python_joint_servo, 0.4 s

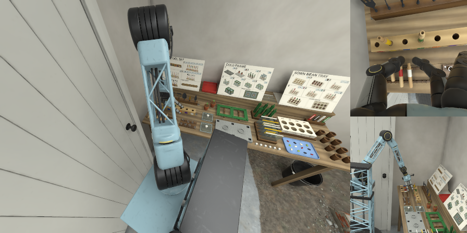R joints 50 30 -9 126 13 -3 108, 386 -548 126, 18 -42 -89, -98 -8 -16, 17, tips 0 -21 176, 30 122 159, 0 19 178, -30 125 157. Torso joints 564. Base. Head -63 49. Camera -25 134 873, 30 -59 -75, -89 -45 0
arm.servo_j([0.871, 0.524, -0.149, 2.204, 0.225, -0.051, 1.889])
arm.gripper.move(0.017)
arm.move_thumb(0.000, -0.021, 0.176)
arm.move_index(0.030, 0.122, 0.159)
arm.move_middle(0.000, 0.019, 0.178)
arm.move_ring(-0.030, 0.125, 0.157)
torso.move(0.564)
base.move(0.000, 0.000, 0.000)
head.move(-1.100, 0.851)

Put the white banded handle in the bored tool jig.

arm.servo_j([0.987, 0.650, -0.050, 1.937, 0.153, 0.523, 1.787])
arm.move_thumb(0.000, -0.022, 0.176)
arm.move_index(0.030, 0.126, 0.156)
arm.move_ring(-0.030, 0.125, 0.156)
base.move(0.000, 0.000, -0.001)
head.move(-1.098, 0.851)
